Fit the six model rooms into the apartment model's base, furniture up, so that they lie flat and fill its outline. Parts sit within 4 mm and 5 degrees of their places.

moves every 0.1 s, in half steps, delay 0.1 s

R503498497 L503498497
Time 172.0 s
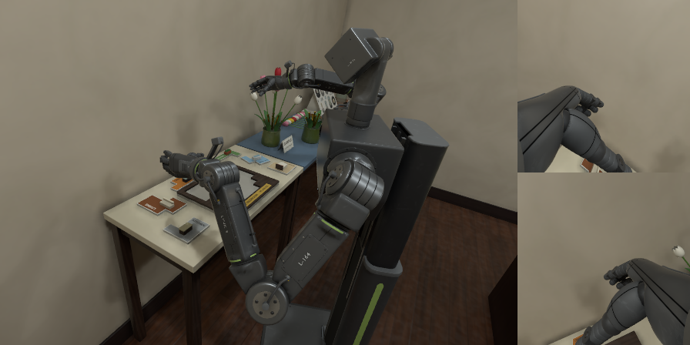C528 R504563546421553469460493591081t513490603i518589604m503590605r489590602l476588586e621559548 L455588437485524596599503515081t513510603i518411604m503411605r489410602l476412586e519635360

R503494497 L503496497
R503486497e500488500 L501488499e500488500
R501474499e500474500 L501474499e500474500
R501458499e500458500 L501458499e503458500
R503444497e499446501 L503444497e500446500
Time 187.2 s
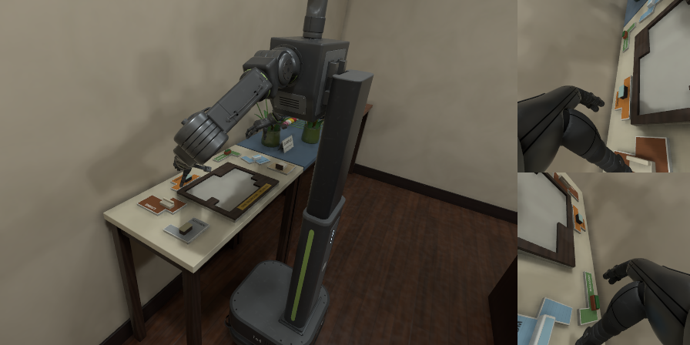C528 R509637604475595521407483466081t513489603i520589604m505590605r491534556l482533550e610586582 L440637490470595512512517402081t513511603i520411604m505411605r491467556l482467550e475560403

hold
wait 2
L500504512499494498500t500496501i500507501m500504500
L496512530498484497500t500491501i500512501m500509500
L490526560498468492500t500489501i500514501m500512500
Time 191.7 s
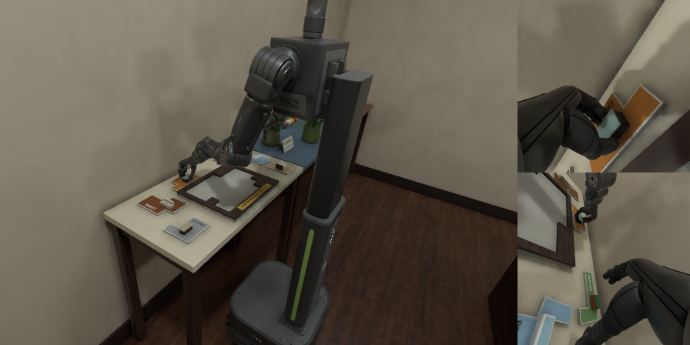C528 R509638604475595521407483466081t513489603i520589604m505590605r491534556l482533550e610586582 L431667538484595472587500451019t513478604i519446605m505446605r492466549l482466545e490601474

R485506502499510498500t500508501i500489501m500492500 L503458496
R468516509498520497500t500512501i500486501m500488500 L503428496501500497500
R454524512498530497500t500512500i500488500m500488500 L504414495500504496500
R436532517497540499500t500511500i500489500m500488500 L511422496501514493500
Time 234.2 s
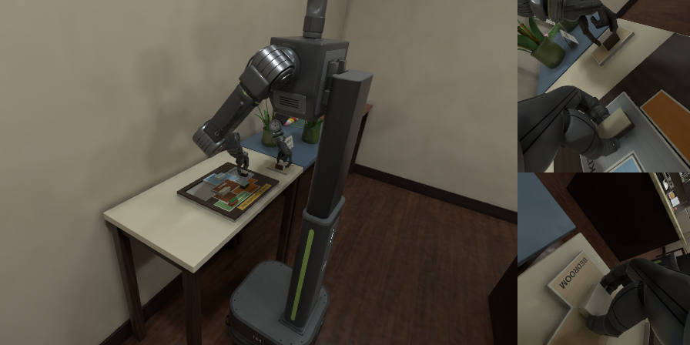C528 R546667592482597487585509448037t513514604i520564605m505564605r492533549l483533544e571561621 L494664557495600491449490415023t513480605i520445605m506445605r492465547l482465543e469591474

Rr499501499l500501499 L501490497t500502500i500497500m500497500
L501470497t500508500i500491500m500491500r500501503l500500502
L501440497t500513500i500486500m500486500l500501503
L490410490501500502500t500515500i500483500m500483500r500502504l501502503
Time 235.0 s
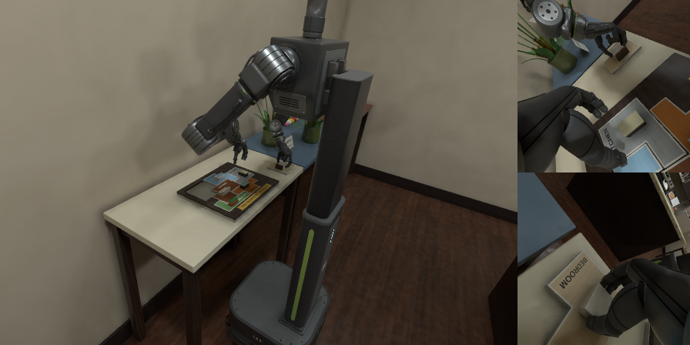C528 R546667592482597487585509448037t513515604i520564605m505564605r491535548l482535543e571561621 L489644552492600494449491414060t513497605i520425606m506425606r492466554l482467548e462586467

L382428383514502513500
L376454377515502515500l500500501
L372470374514502517500
L371476373514500517500
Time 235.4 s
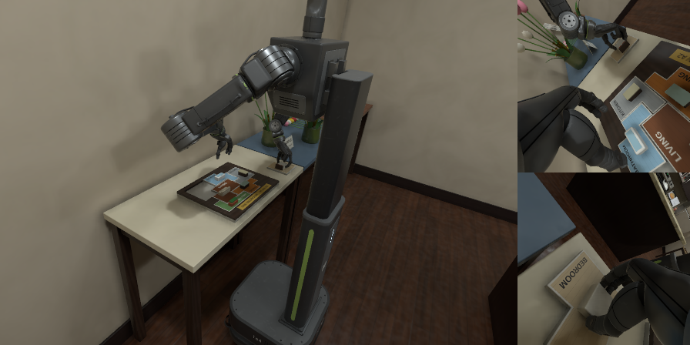C528 R546667592482597487585509448037t513515604i520564605m505564605r491535547l482535543e571561621 L470633535485599502449495414061t513498605i520424606m506424605r492466555l482467550e453574446

R502500499 L370478374514500517500
L373480376514500517500
L379482382513500515500
L398484399512500514500
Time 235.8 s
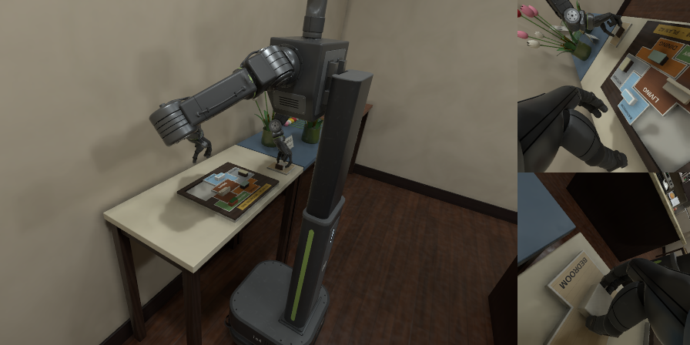C528 R546667592482597487585509448037t513514604i520564605m505564605r491535547l482535543e571561621 L449630516476597511449497414061t513498605i520424606m506424605r492466555l482467550e453561426

L421488425510500510500
L449492450507500508500
hold
hold
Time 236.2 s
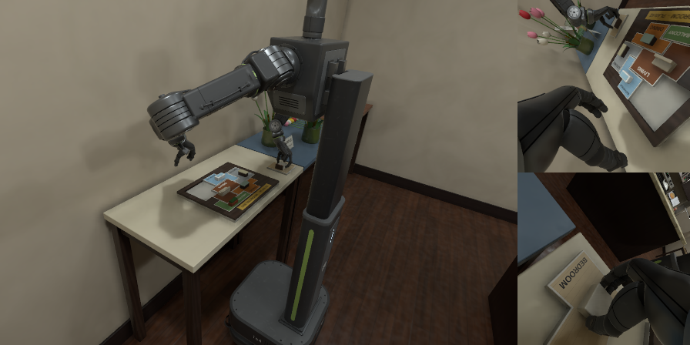C528 R546667592482597487585509448037t513514604i520564605m505564605r491535547l482535543e571561621 L437628504471594516449499414061t513498605i520424606m506424605r492466555l482467550e456553416

hold
hold
L502498499
hold
hold
hold
L503498501
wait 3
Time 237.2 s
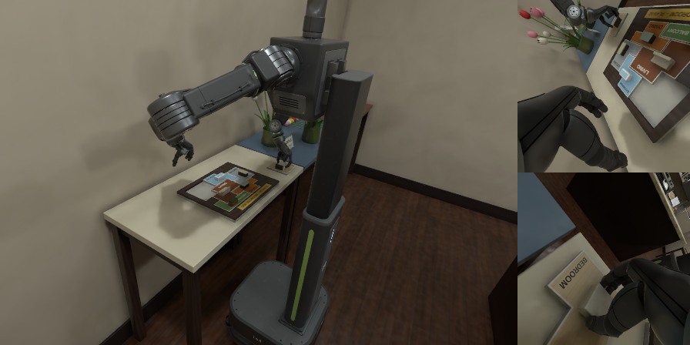C528 R546667592482597487585509448037t513514604i520564605m505564605r491535547l482535543e571561621 L436628504471594516449499414061t513498605i520424606m506424605r492466555l482467550e457552415

R502482499 L504500486498500501500
R502460499e513472511 L506500469
R498430497e523454517 L509498438494500501500
R495412491500504500500e529446518 L510498412491498500500
R482422480499510498500 L512498390488498502500
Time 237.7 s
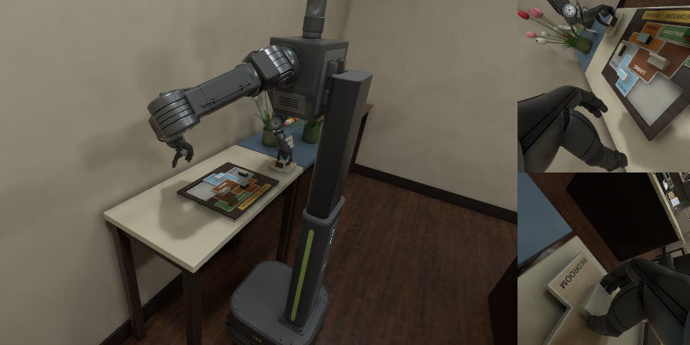C528 R546662592482597487585509448037t513515604i520564605m505564605r491535547l482535543e573557623 L436628500470594515449498414061t513498605i520424606m506424605r492466555l482467550e458550413

R465444467500520496500 L512498386488498502500
R440470446500530496500 L509498406489498501500
R415486431499540494500 L507500432
R397494415499548494500 L504500461496500500500
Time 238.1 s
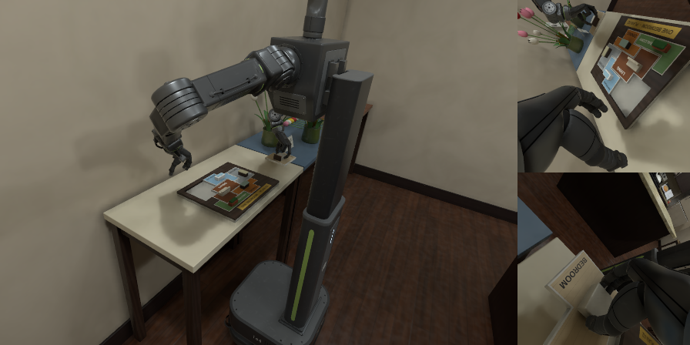C528 R542652587482598489580508441037t513515604i520564605m505564605r491535547l482535543e574553624 L438627483469595509451492414061t513498605i520424606m506424605r492466555l482467550e463542404

R388498407501554493500
R385498402502558495500e419538479
R384498400501558497500e417536475
R386498399502558499500e417534471
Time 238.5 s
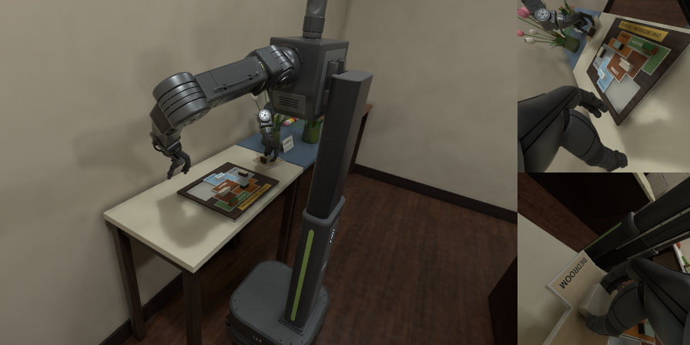C528 R524652574484599495561506421037t513515604i520564605m505564605r491535547l482535543e563559622 L438627478469595507451490414061t513498605i520424606m506424605r492466555l482467550e465539403

R384498400502558499500e419536465
R384496400502558499500e417536459
R382496401500560500500e417534455
R384496400501560502500
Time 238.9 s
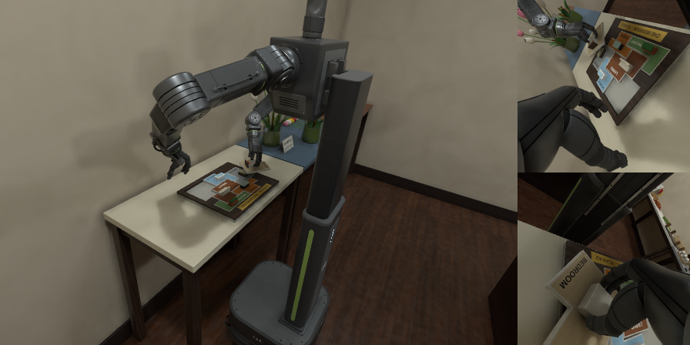C528 R506652559485599501533506406037t513515604i520564605m505564605r491535547l482535543e549565617 L438627478469595507451490414061t513498605i520424606m506424605r492466555l482467550e465539403

R384498400502560503500t502518496i500491498m499491498r500501499
R384498400503558505500
R384498400501558506500
R382496401502558508500
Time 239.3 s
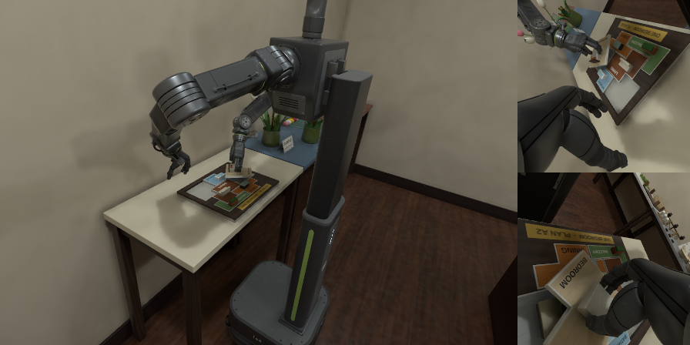C528 R487652543487599508501508400037t513515604i520564605m505565605r492536547l482535543e536570608 L438627478469595507451490414061t513498605i520424606m506424605r492466555l482467550e465539402

R382496401502558508500
R387496405502556508500
R395496410502554508500
R411498424502546508500
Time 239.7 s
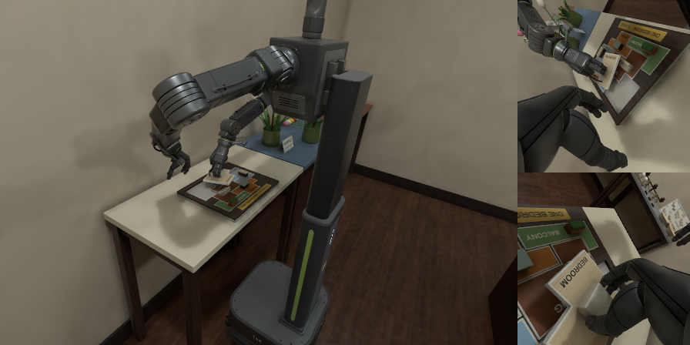C528 R468652528488598514470509405037t513515604i520565605m505565605r492536547l482535543e525577594 L438627478469595507451490414061t513498605i520424606m506424605r492466555l482467550e465539402

R432502440502536508500
R457508460502524508500
R477514479
R491520491502506503500
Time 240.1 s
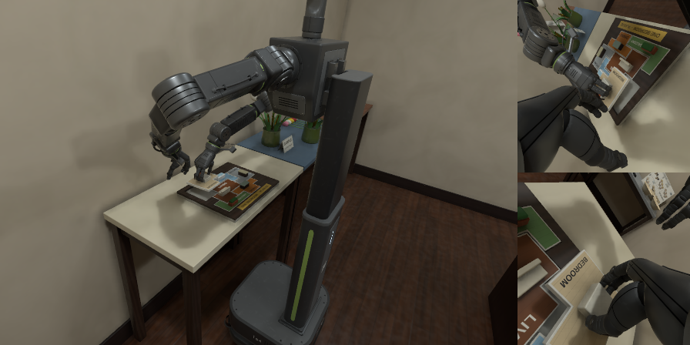C528 R455652517488598517450509414037t513515604i520565605m505565605r492536547l482535543e520582580 L438628477469595507451490414061t513498605i520424606m506424605r492466555l482467550e465539402

R497522499
R500518500
R503512501
R503506501
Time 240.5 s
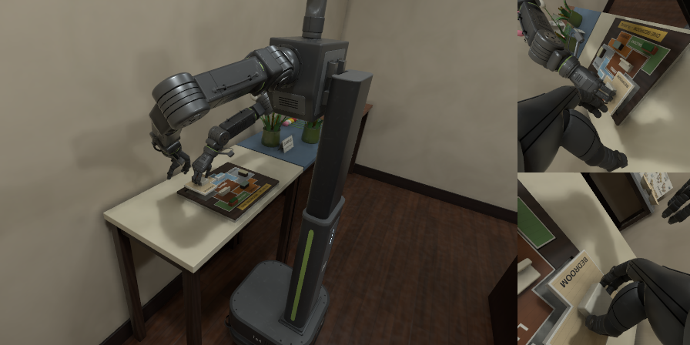C528 R453656516488598518448509415037t513515604i520565605m505565605r492536547l482535543e520583576 L438627478469595507450490414061t513498605i520424606m506424605r492466555l482467550e465539403

hold
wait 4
R504498503
L504498503
hold
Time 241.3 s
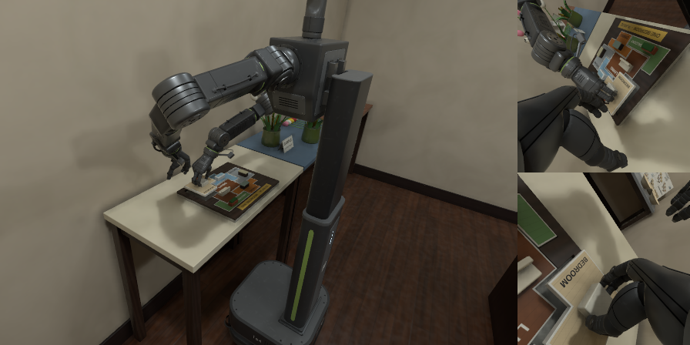C528 R453657516487597518448509415037t513515604i520565605m505565605r492536547l482535543e520584576 L438627478469595507450490414061t513498605i520424606m506424605r492466555l482467550e465539402

R505498502
hold
hold
R503498501
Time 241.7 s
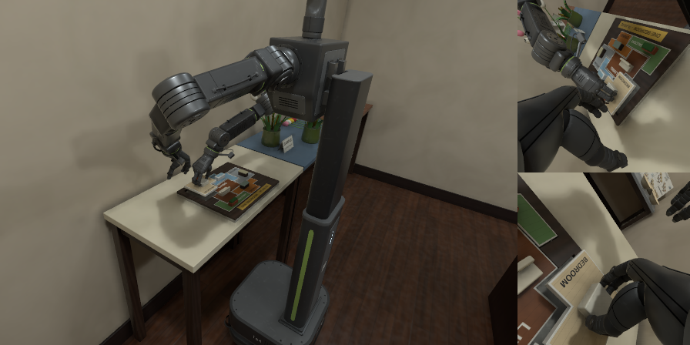C528 R454657516487597518448509415037t513515604i520565605m505565605r492536547l482535543e520584576 L438627478469595507450490414061t513498605i520424606m506424605r492466555l482467550e465540403

hold
R503506501498498501500
R503512501497498504500
R504520500497496504500
R503522501t500518497m500491498
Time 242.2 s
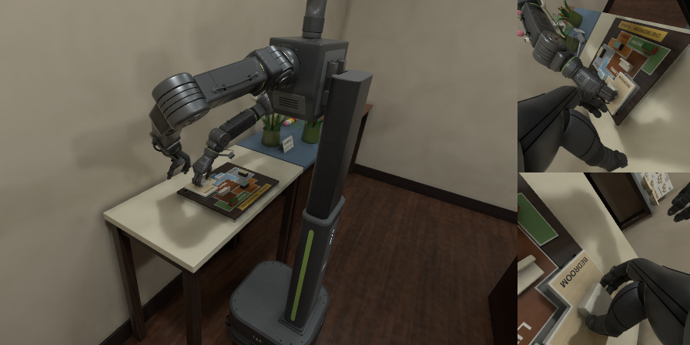C528 R454657516487598518448509415037t513515604i520565605m505565605r492536547l482535543e520584576 L438627478469595507450490414061t513498605i520424606m506424605r492466555l482467550e465540403

R503520501
R503518501
R504516500
R504516500
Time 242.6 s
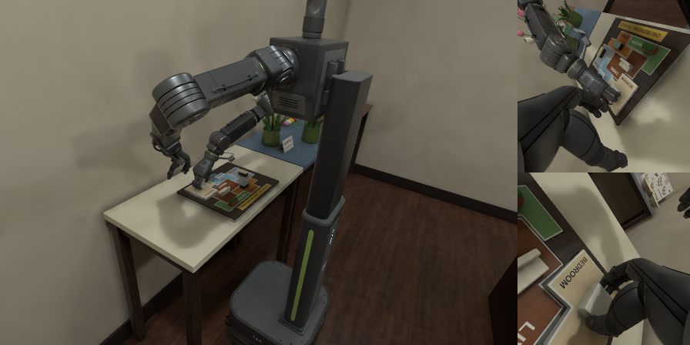C528 R454661516486597517449508414037t512515605i520564605m505565606r492536547l482535543e521585575 L438627478469595507450490414061t513498605i520424606m506424605r492466555l482467550e465540403

R503514501
R503510501
L503500501
R504508503
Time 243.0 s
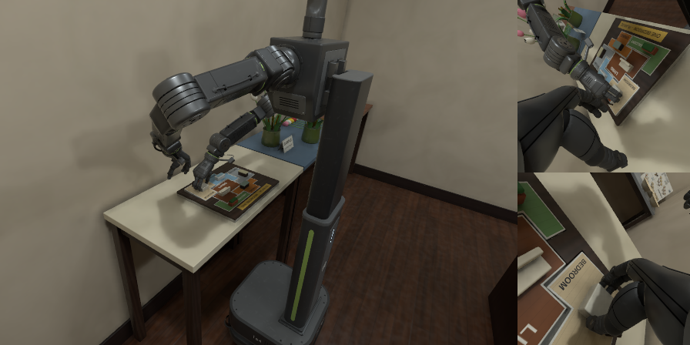C528 R454663516485597517449507414037t512514605i520564605m505564605r492536547l482535543e521585574 L438627478469595507450490414061t513498605i520424606m506424605r492466555l482467550e465540403

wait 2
Rt503519496i499492499
hold
R504502503
R503496501
R503490501
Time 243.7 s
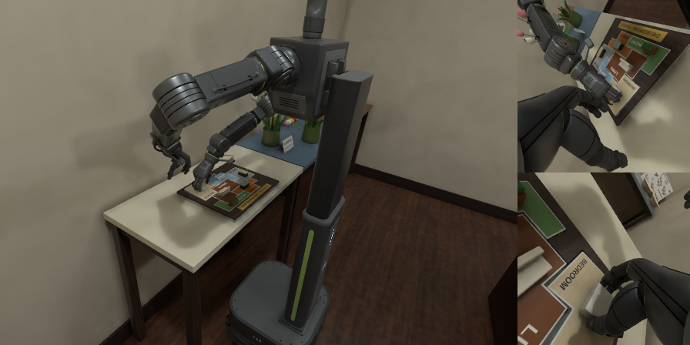C528 R454663516485597517449507414037t512514605i520564605m505564605r492536547l482535543e521586573 L438628478469595507450490414061t513498605i520424606m506424605r492466555l482467550e465540403

R503484501e495490507
R503482501
R503484501
hold
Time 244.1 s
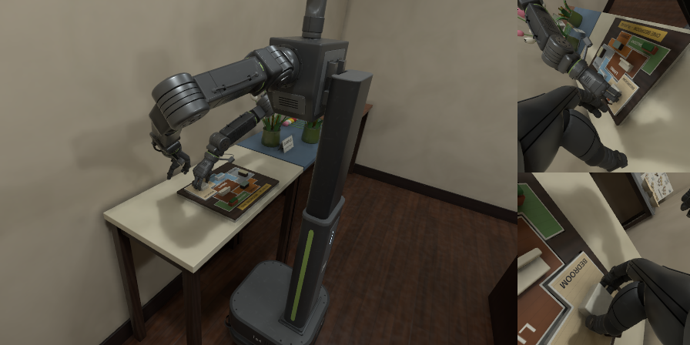C528 R454661516485597517449507414037t513515605i520564605m505564606r492536547l482535543e520585575 L438628478469595507451490414061t513498605i520424606m506424605r492466555l482467550e465539403

R503492501
hold
hold
hold
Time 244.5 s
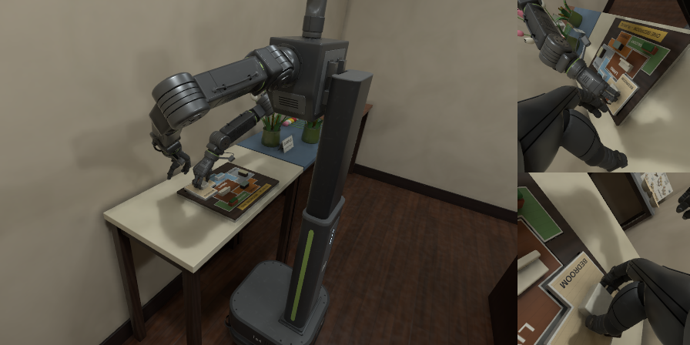C528 R454660516486597517449508414037t513515605i520564605m505564606r492536547l482535543e520584575 L438628478469595507450490414061t513498605i520424606m506424605r492466555l482467550e465539403

hold
R501500502493500492500
R501502502488498486500
R499502503488498486500
R501504502
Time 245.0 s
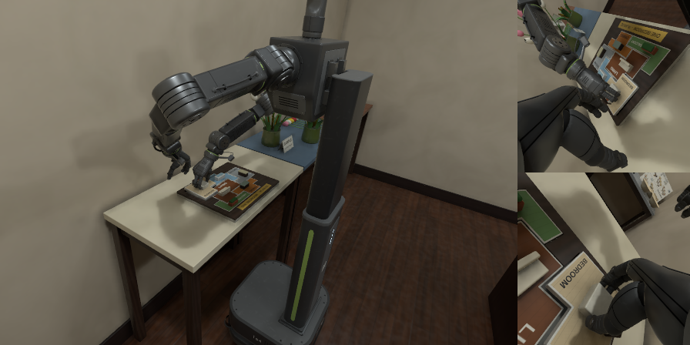C528 R454661516489598515450507414037t513515605i520564605m505564606r492536547l482535543e519583575 L438628478469595507450490414061t513498605i520424606m506424605r492466555l482467550e465539403

R501508502
R503512501
R503514501
R504514500
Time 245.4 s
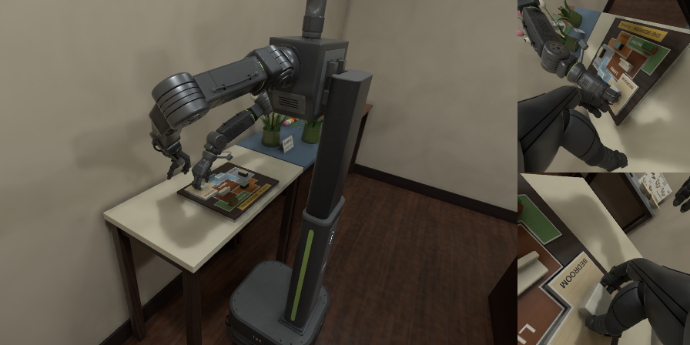C528 R454662516492599511450506413037t513515605i520564605m505564606r492536547l482535543e518583574 L438628478469595507450490414061t513498605i520424606m506424605r492466555l482467550e465539403

R503512501
R504508500
R503504501t500519496m501491498
hold
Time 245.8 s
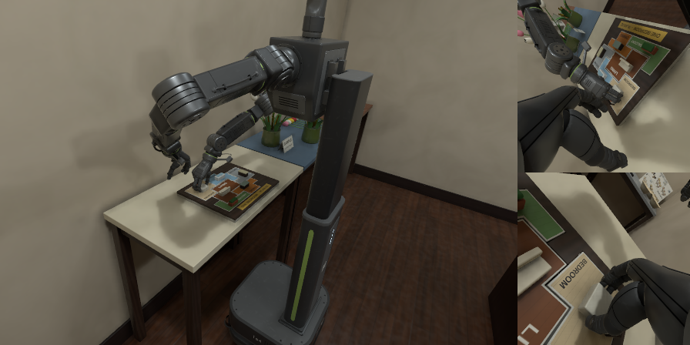C528 R454664516492599511450506413037t513515605i520564605m505564605r492536547l482535543e518584572 L438628478469595507450490414061t513498605i520424606m506424605r492466555l482467550e465539403

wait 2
Rt500510499i499495500m500496499
R503500501t500501500i500500501m499500500
Rt500499500i500501500m500501500
R503498501t500499500i500502500m500502500
R503494501t500498500i500502499m500502500
R503484501t500498500i500503500m500503500
R504458503t500491500i500508500m500508500r500499503l500498502
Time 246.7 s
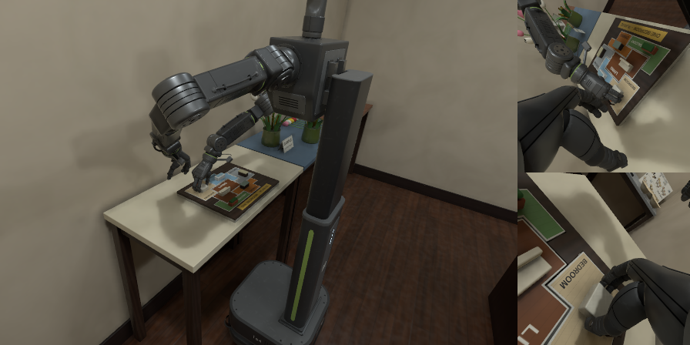C528 R454664516492599511450506413042t513512605i520567605m505566606r492536547l482535543e518584572 L438628478469595507450490414061t513498605i520424606m506424605r492466555l482467550e465539403

R506430503t500487500i500513501m500512500l500499502
R516404516499504503500i500510500r500499506l500498505
R529388534497508504500r500499504l500500503
R551382566498516508500r500500503l500500502e551470616
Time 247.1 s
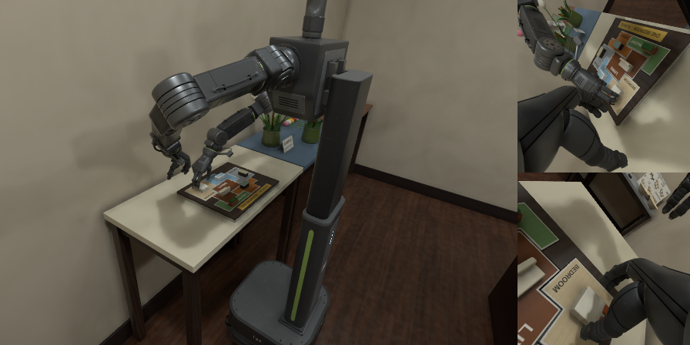C528 R454655517492599511450506414064t513501605i520578606m505577606r492535550l482534545e519581578 L438628478469595507450490414061t513498605i520424606m506424605r492466555l482467550e465539403

R569384594495524512500r500500502l500500501
R589406618494528515500l500500501
R598432631494532517500t500501500r500500502
R604456637494534517500l501500501
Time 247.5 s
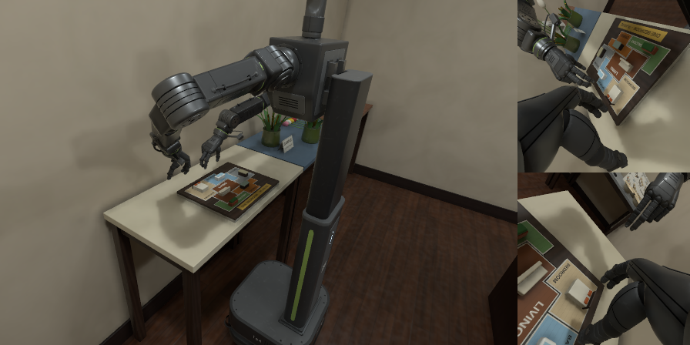C528 R463637529487599510441501419068t513499605i520579605m505579606r492534554l481534548e531578598 L438628478469595507450490414061t513498605i520424606m506424605r492466555l482467550e465539403

R605472638494534517500
R606478640494534517500r500499501
R605480638494532517500l500500501
R602482633494532517500
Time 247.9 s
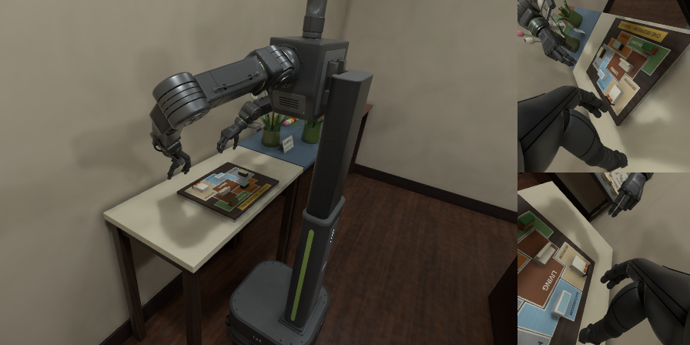C528 R478631551479597510427491432067t513500605i520579605m505579606r492534555l482533549e557575612 L438628478469595507450490414061t513498605i520424606m506424605r492466555l482467550e465539403

R594484622493528516500
R577488597493522513500l500499501
R554492568496516509500
R531496540
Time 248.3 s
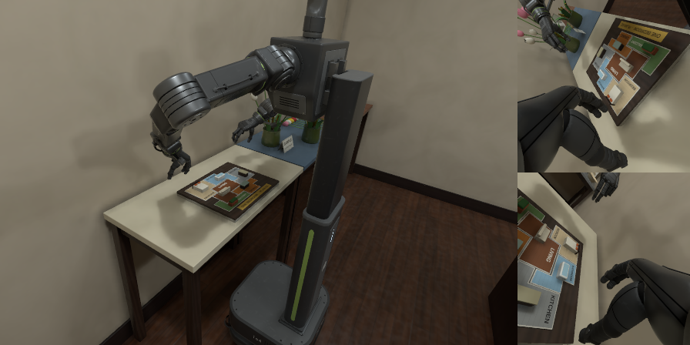C528 R493628570472595510418481445067t513500605i520579605m505579606r492534556l482533550e582565618 L438627478469595507450490414061t513498605i520424606m506424605r492466555l482467550e465540403

hold
hold
hold
hold
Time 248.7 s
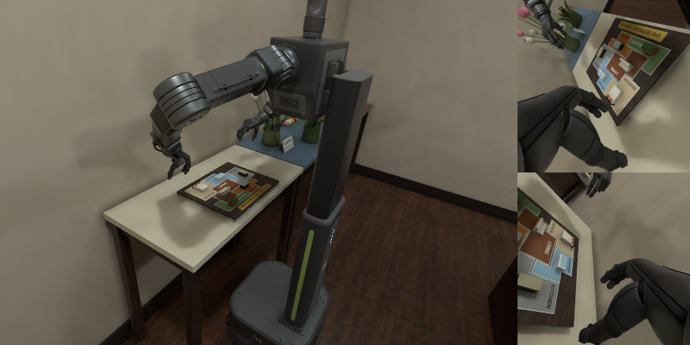C528 R497628575470595510417479448067t513500605i520579605m505579606r492533556l482533550e588562618 L438628478469595507451490414061t513498605i520424606m506424605r492466555l482467550e465540403

hold
hold
hold
hold
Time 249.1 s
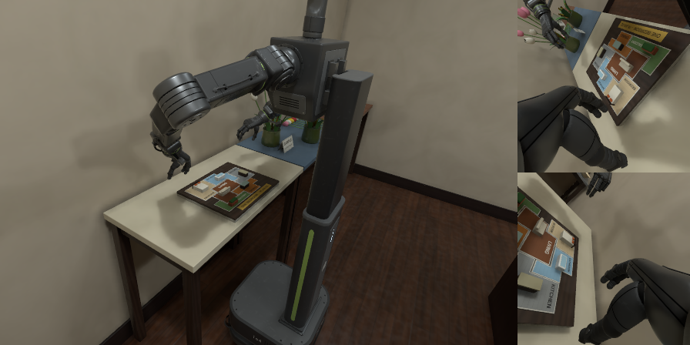C528 R497628575470595510417479449067t513500605i520579605m505579606r492533556l482533550e588561618 L438628478469595507450490414061t513498605i520424606m506424605r492466555l482467550e465540403

hold
hold
hold
hold
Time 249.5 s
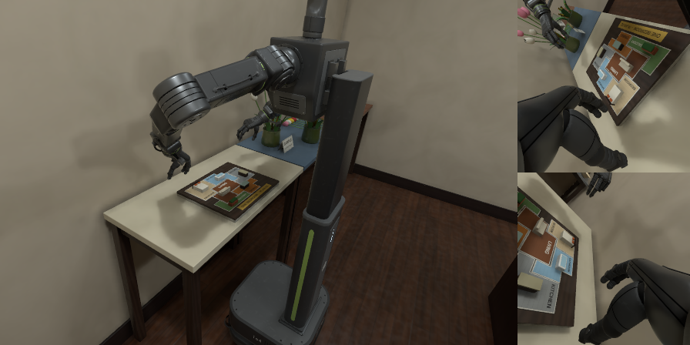C528 R497628575470595510417479449067t513500605i520579605m505579606r492533556l482533550e588562618 L438628478469595507451490414061t513498605i520424606m506424605r492466555l482467550e465540403

done
